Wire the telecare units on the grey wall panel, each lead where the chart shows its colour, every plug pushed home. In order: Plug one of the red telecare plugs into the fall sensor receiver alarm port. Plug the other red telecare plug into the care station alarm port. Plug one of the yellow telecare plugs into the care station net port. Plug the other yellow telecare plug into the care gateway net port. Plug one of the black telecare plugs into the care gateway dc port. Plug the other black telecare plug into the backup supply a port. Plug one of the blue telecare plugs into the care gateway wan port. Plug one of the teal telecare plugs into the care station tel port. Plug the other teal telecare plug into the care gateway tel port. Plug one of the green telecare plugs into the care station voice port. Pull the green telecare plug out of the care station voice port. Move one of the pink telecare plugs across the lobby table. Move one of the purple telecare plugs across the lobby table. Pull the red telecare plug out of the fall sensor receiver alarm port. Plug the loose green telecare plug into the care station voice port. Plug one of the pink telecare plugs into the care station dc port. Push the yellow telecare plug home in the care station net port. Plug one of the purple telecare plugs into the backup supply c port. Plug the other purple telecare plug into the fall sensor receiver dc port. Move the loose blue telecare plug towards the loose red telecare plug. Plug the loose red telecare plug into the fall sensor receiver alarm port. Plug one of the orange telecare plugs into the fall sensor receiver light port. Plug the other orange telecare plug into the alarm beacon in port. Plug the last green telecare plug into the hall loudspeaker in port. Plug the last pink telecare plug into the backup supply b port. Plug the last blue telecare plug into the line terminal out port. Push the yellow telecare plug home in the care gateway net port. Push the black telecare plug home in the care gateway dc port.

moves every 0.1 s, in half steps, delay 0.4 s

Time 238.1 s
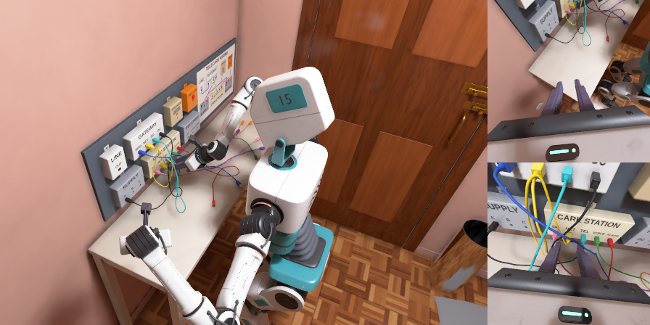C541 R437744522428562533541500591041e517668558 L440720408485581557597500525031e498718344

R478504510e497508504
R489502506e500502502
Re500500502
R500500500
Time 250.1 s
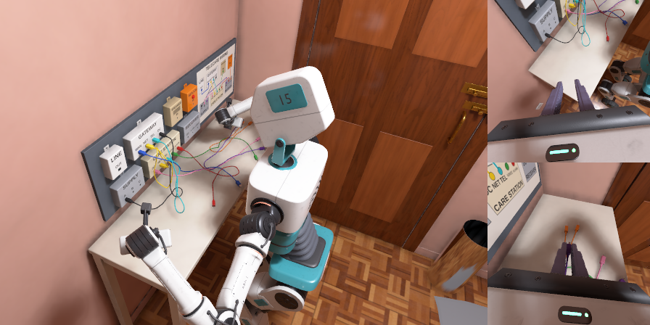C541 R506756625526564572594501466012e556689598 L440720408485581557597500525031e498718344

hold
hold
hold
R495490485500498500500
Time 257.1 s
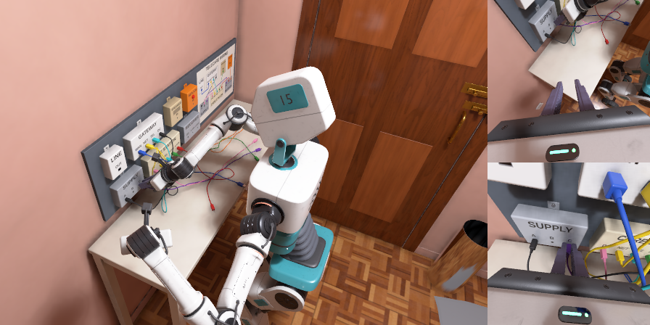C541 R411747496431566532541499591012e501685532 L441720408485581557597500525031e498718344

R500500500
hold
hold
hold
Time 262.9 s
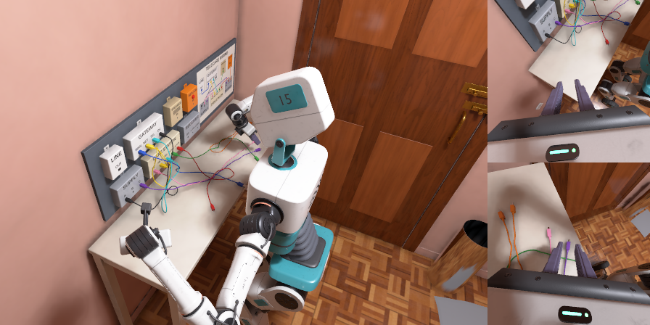C541 R533761594545583533558500419019e569680598 L440720408485581557597500525031e498718344

R500512500e498510502
hold
R500500500500500500500
R500500500500500500482
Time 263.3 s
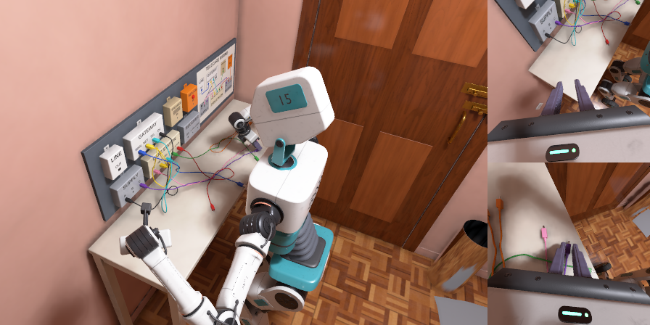C541 R534772595546583533559500419018e568688600 L440721408485581557597500525031e498718344

hold
hold
hold
hold
hold
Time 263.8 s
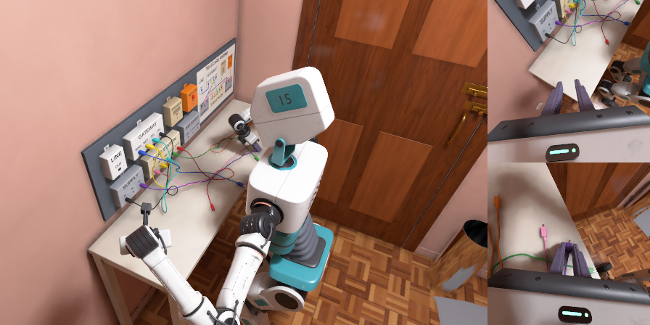C541 R535773595545583533559500419018e568690601 L440720408485581557597500525031e498718344

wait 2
R500486500
R498470500
R496454499500496500500
R490444498500490498500
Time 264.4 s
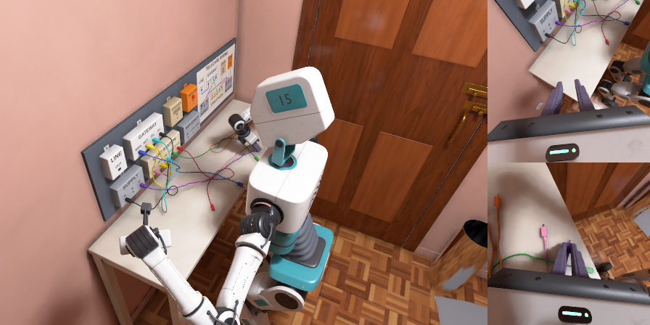C541 R534773595545583533559500419012e568690601 L440720408485581557597500525031e498718344

R480450498500480498500
R472462499500470498500
R467468500500466500500
R464470499500464500500
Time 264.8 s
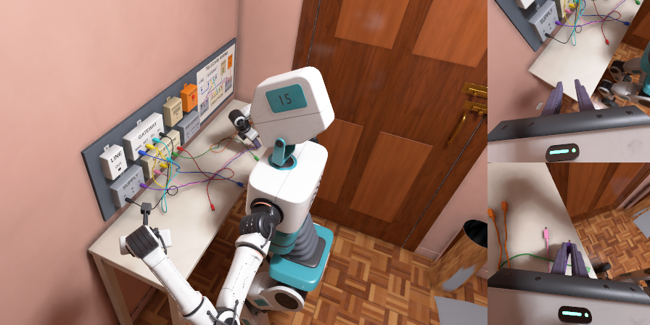C541 R533764595544583535562500421012e570687600 L440720408485581557597500525031e498718344

R462472499500462500500e491478492
R462472499500462500500e496478491
R464472499500462500500
R462472499500462500500
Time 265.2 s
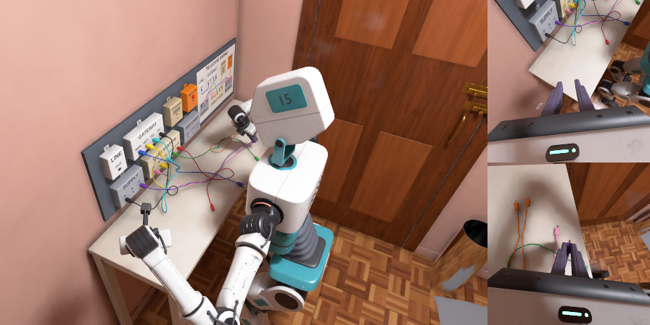C541 R526756595534583545579500439012e568683599 L440720408485581557597500525031e498718344

R462472499500462500500
R462472499500462500500
R462472497500464502500
R462472497500464502500
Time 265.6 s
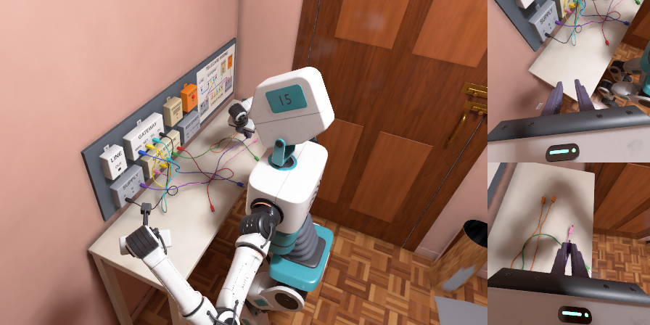C541 R519751595522582552592500461012e567680597 L440721408485581557597500525031e498718344

R460476495500462500500
R459482490500462500500e507492497
R456492486500462500500e500494498
R451500480500462500500e494496499
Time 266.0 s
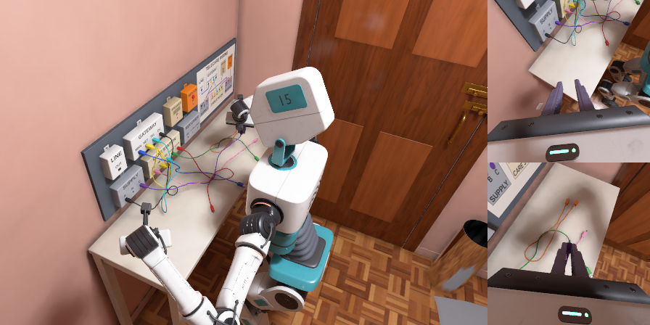C541 R510745594506583556599500489012e568678597 L440720408485581557597500525031e498718344

R447506478500462500500
R448508476500462502500
R450506476500462502500
R450506474498462500500
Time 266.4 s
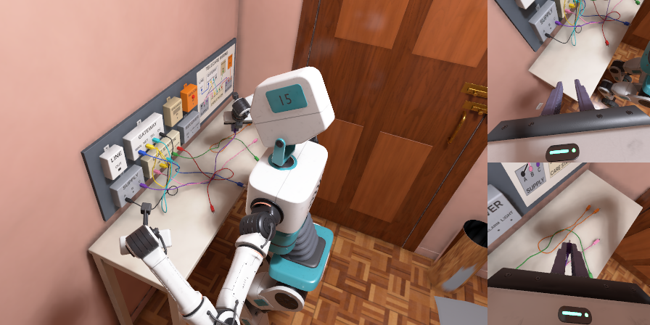C541 R501741591490583556598500518012e569677596 L440720408485581557597500525031e498718344

R450508474498462500500
R450506474500462502500
R450506476500462502500e494502499
R450506474500462500500
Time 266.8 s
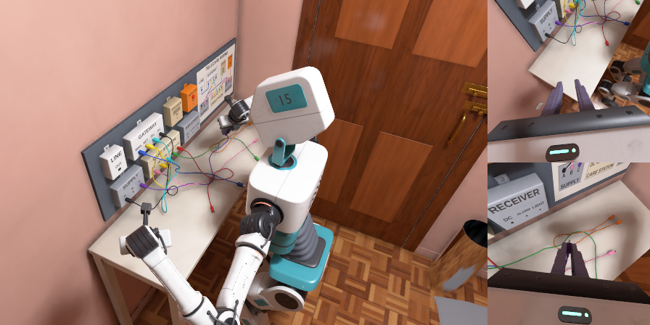C541 R488743585473583549587499549012e566677596 L440720408485581557597500525031e498718344

R448506474500462500500
R450506474500462502500
R450508476500464502500
R449506480500468502500
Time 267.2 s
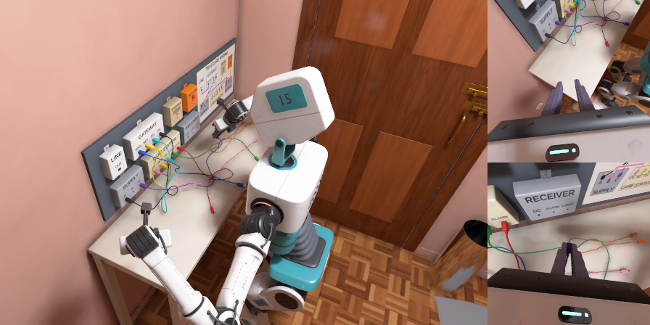C541 R477745580460583539569499572012e564678596 L440720408485581557597500525031e498718344

R447508492498476500500
R446508506498484500500
R457508512
R471506511e483496495
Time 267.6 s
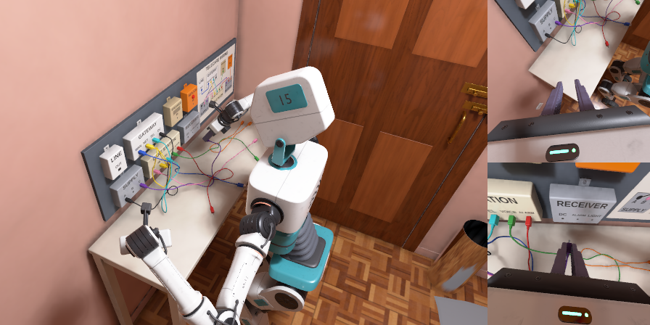C541 R465746575451583527547499588012e561680597 L440720408485581557597500525031e498718344

R487502506
R496500501
R500500500
hold
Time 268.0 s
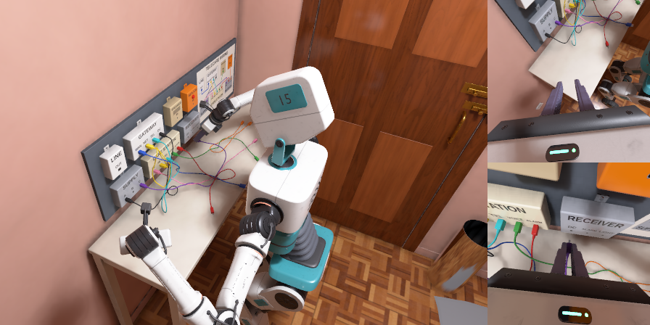C541 R456748576449583523541500591012e556681596 L440720408485581557597500525031e498718344

hold
R491498506
R482498511
R482500509
R486500508
R489498506
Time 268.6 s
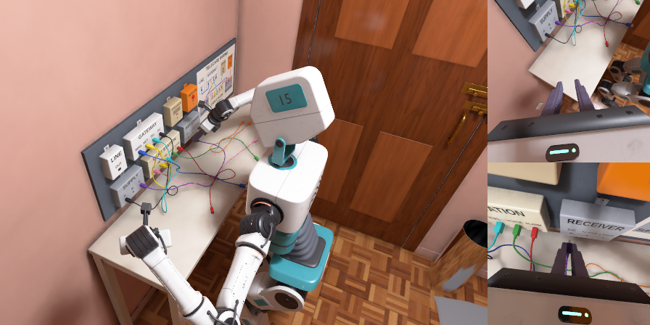C541 R455748577449583523541500591012e555681595 L440720408485581557597500525031e498718344

R491498504
R491500504
R489502504
hold
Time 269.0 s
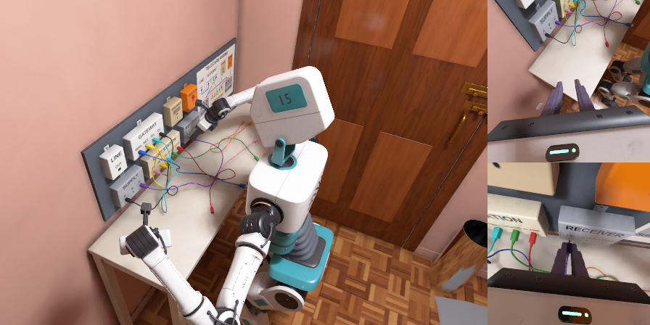C541 R452748579449583523541500591012e553681595 L440720408485581557597500525031e498718344

hold
R491502504
R486502508
R480502510
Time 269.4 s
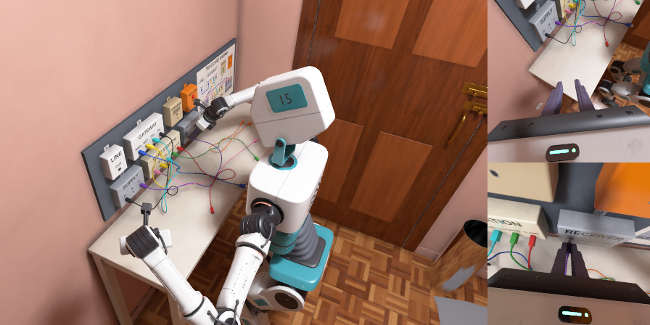C541 R450747579450583523541500591012e552681595 L441720408485581557597500525031e498718344

R475502512
R478502510
R482500509
hold
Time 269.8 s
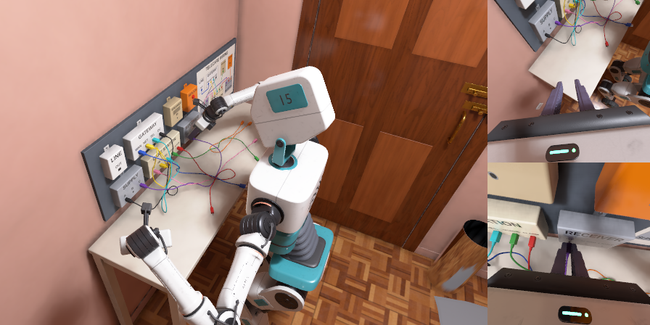C541 R450747580450584523541500591012e551681594 L441720408485581557597500525031e498718344

hold
R491500504501500506519
R498500502
R500498500
hold
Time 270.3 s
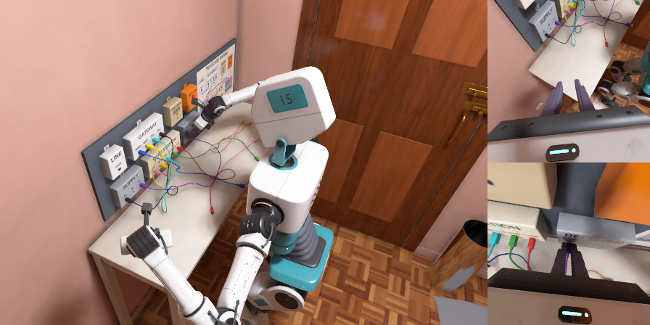C541 R449747580451584523541499591012e550681594 L441720408485581557597500525031e498718344

hold
hold
hold
hold
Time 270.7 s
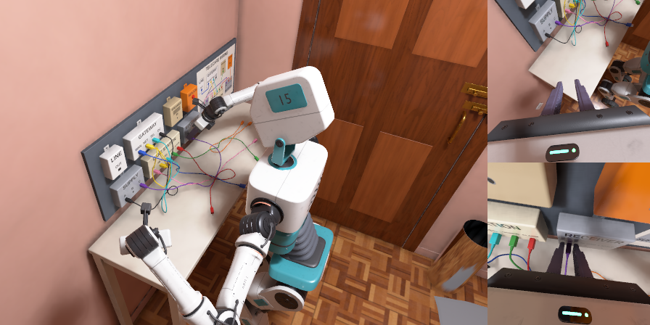C541 R449747580449583523541500591031e551681595 L440720408485581557597500525031e498718344

R509488496
R518474491500498498500
R534462484500494498500
R550458475500490498500e546484505
R568468466497480493500e557492509
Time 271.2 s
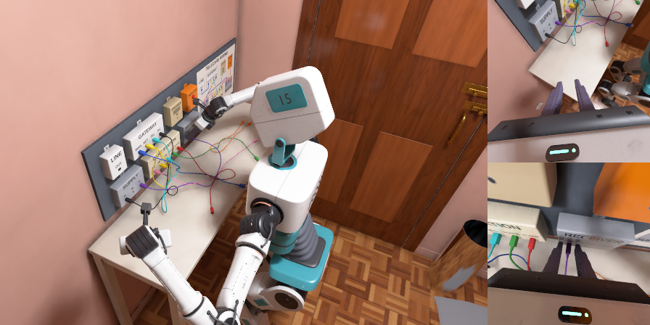C541 R449747580449583523541500591031e551681595 L440720408485581557597500525031e498718344

R577482458498472491500e563506514
R571492459498466491500e559514513
R558498460498464491500
R539502467499462494500
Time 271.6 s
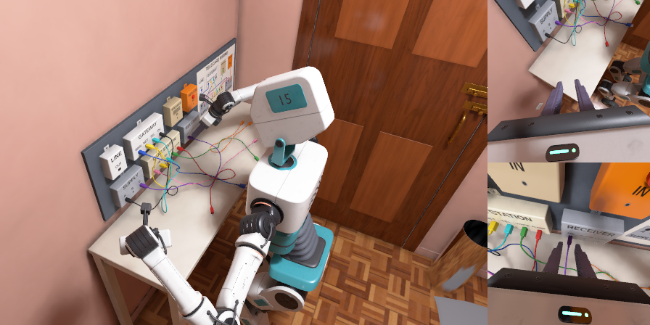C541 R458739575448583520535500594031e558679595 L440721408485581557597500525031e498718344

R524506472499462496500
R517508475499462496500
R517506475499462496500
R517506475501464496500
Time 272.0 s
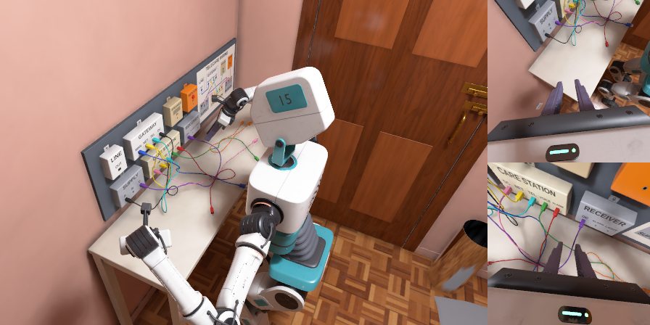C541 R473737566450586504506499600031e573683599 L440720408485581557597500525031e498718344

R517506475500464498500
R517508475500462498500
R517508477500462498500
R517506477500462498500
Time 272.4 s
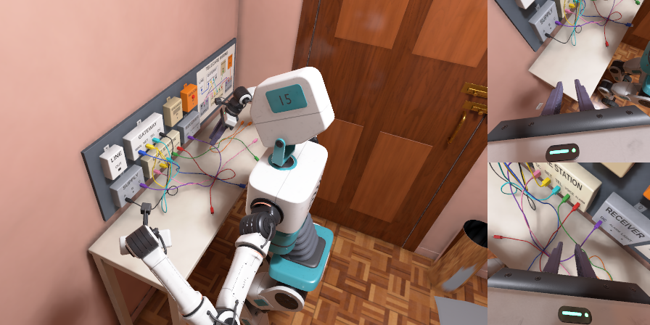C541 R476738561453588491481500598031e575686600 L440720408485581557597500525031e498718344

R519506475500462498500e498500500
R519506475500464498500
R517506475500464498500
R519506477501462496500
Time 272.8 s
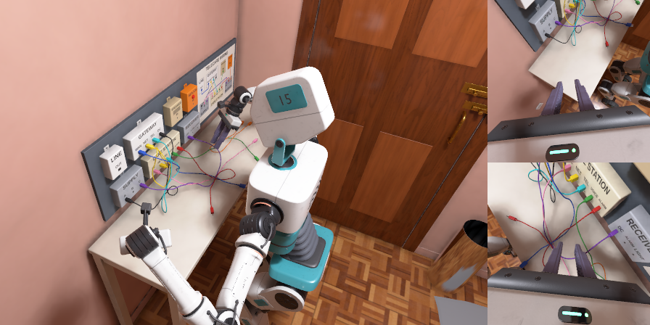C541 R481740555459589477451499587031e576689601 L440720408485581557597500525031e498718344

R519506477501462496500
R519506477502462498500
R519508477502462500500
R516506481500462500500
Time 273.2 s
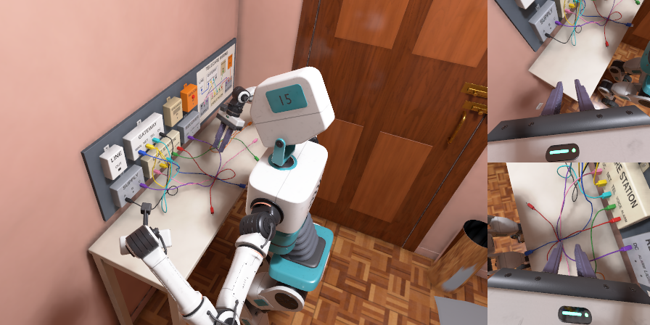C541 R484741550467589469431500572031e575689601 L440720408485581557597500525031e498718344

R514508482498464500500
R513510486498464500500
R512510488498462500500e478498498
R510508488498462500500
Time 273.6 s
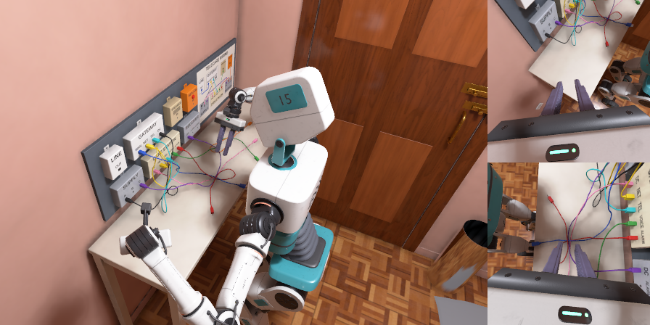C541 R488743545478590462413500549031e572690601 L440720408485581557597500525031e498718344

R510508488498464500500
R512510488498464500500
R512510488498462500500
R510510488498462500500
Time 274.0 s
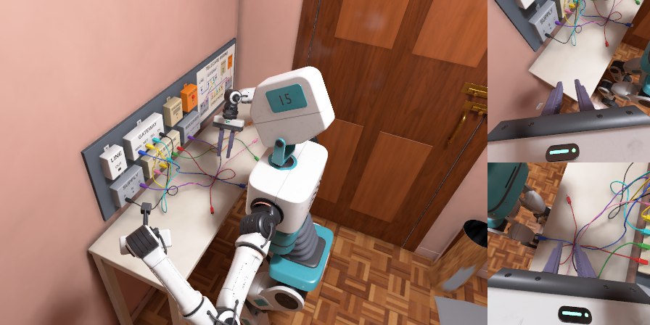C541 R491745541492589456402500518031e566690601 L440720408485581557597500525031e498718344

R510508490498464500500
R512508490498464500500
R510510490498462500500e465496489
R510510490498462500500
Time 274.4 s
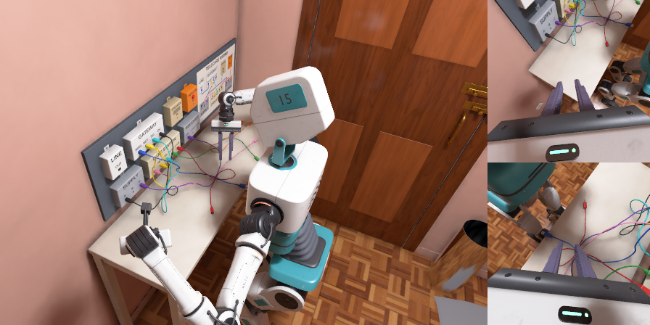C541 R494747539505589454401501489031e559691600 L440720408485581557597500525031e498718344

R512508490498464500500
R512510490498464500500
R510510490498462498500
R510510490498462498500
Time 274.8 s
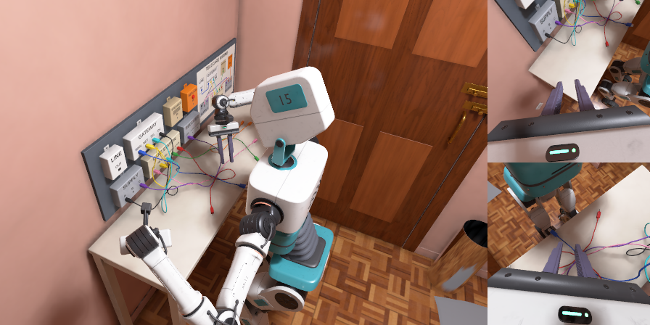C541 R496749537517588456406500465031e554691598 L440721408485581557597500525031e498718344

R510508492498464500500
R512508492498464498500
R510510492498462498500e465498481
R508510489498462500500e463496479
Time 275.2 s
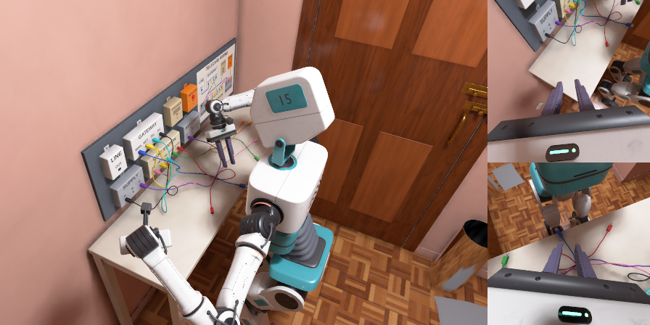C541 R499751534532587462423500437031e544693595 L440720408485581557597500525031e498718344

R510508492500464498500
R510510492500464498500
R510510492498462498500
R510508492498462498500
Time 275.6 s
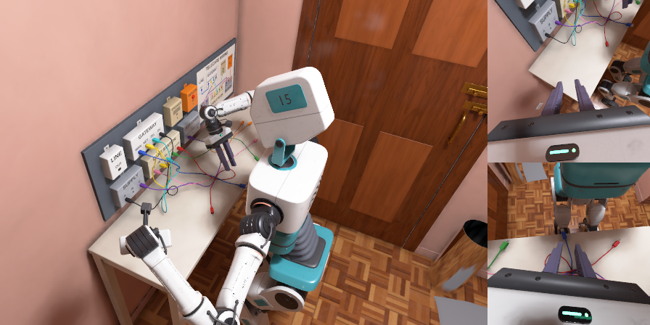C541 R501753533541586470441500419031e538693592 L440721408485581557597500525031e498718344

R508508491500466498500
R505508493500474500500
R505506497500482500500
R502502498500490500500
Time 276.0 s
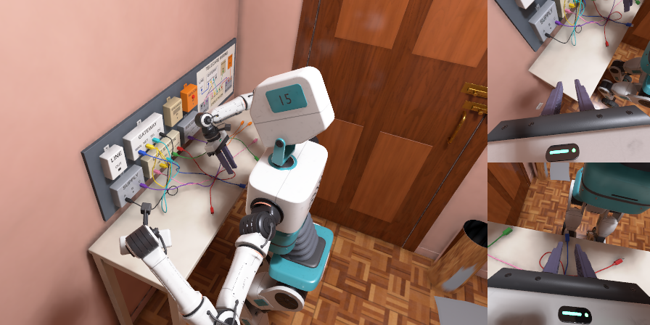C541 R503755531550585483467500406031e530694588 L440720408485581557597500525031e498718344

hold
hold
hold
hold
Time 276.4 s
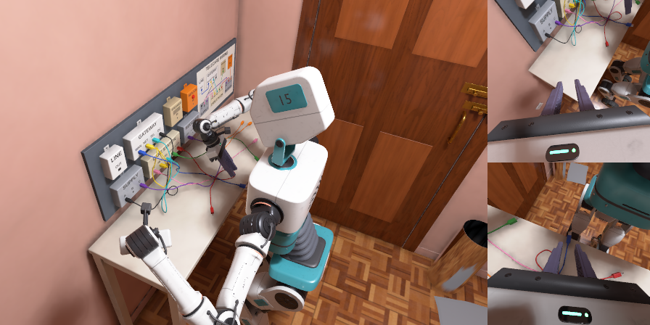C541 R504756529552585492485501401031e525695584 L440720408485581557597500525031e498718344

R515508499498504500500e511498508
R531520496498506500500
R544538494500506500500
R544552492500508500500
R532558494
R515556497
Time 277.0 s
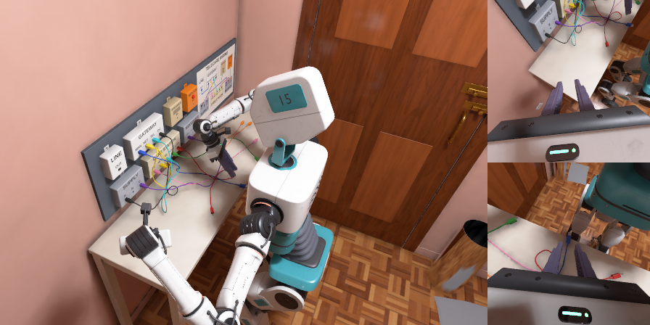C541 R506758529552585491483500401031e527695586 L440721408485581557597500525031e498718344

R504540499
R500524500e498506500
hold
hold
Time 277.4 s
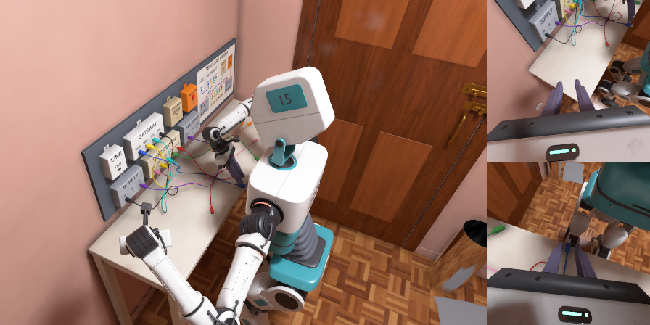C541 R514769528552585489479500402031e530701589 L440720408485581557597500525031e498718344

hold
R500500500500500500469
hold
hold
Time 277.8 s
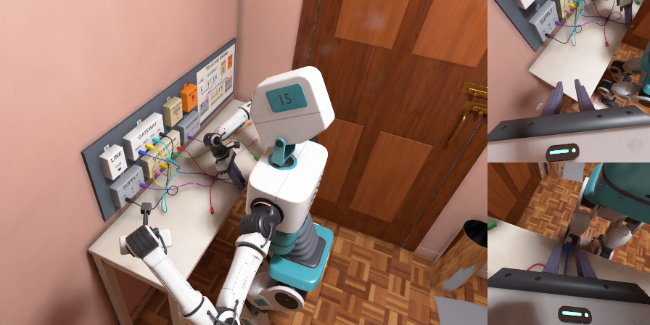C541 R514773528552585489479500402031e530702589 L440720408485581557597500525031e498718344

hold
hold
hold
hold
hold
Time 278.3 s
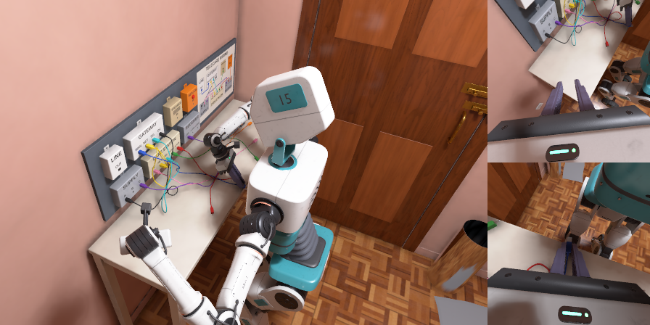C541 R514773528552585489479500402014e530702589 L440720408485581557597500525031e498718344

R500494500
R498486500500502500500
R497480495500508500500
R493480493500516500500
R488486490500526500500
R485492485500534498500
R483496484500536500500
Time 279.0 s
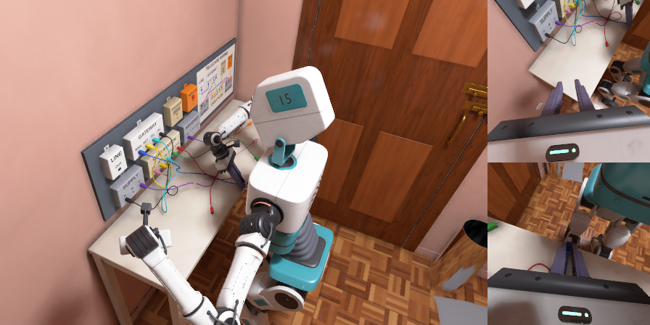C541 R514771527552585488478500403014e530702589 L440720408485581557597500525031e498718344

R483496484500536500500
R483496484498536500500e519492510
R483496484498536500500e519492510
R483496484500536500500
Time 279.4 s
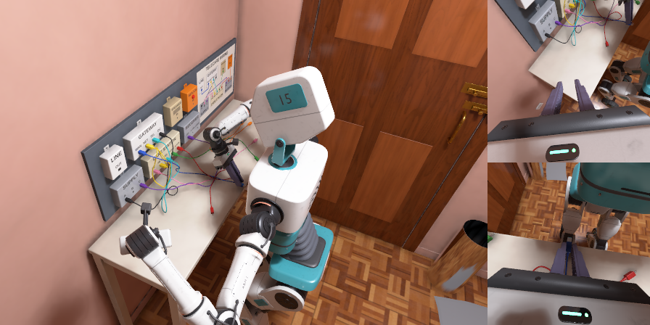C541 R511769525548585478458500409014e532701590 L440720408485581557597500525031e498718344

R483496484500536500500
R483498484500536500500
R482498486500536500500
R482498488500536500500
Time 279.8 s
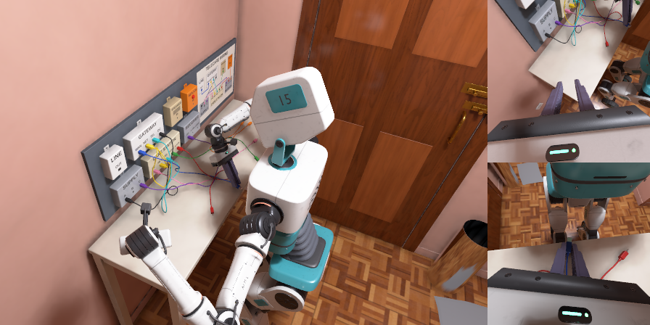C541 R507768521539584463432500427014e537700593 L440720408485581557597500525031e498718344

R482500488500536500500
R482502488500534500500
R481502490500536500500
R483502491500536500500e523492508
